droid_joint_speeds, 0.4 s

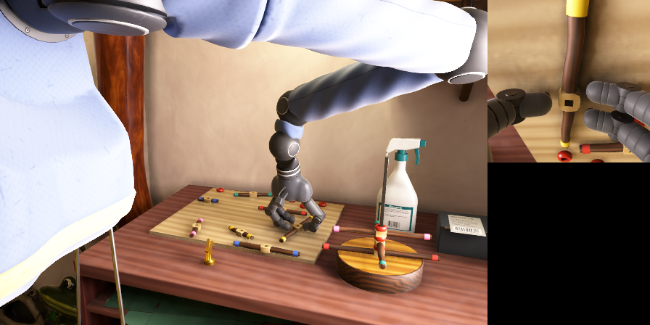R joints 80 42 -106 105 -63 -31 67, 768 -227 22, 32 -5 -95, 13 99 -1, 31, tips 0 -28 158, 15 26 160, -15 26 160. Torso joints 778. Base. Camera -331 -591 524, 87 42 -27, 43 -90 0

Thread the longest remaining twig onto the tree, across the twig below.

[0.00, 0.00, 0.00, 0.00, 0.00, 0.00, 0.00, 0.83, 0.000, 0.013, 0.000, 0.000, -0.010, 0.000, 0.000, -0.008, -0.001, 0.000, 0.000, 0.000, 0.000]
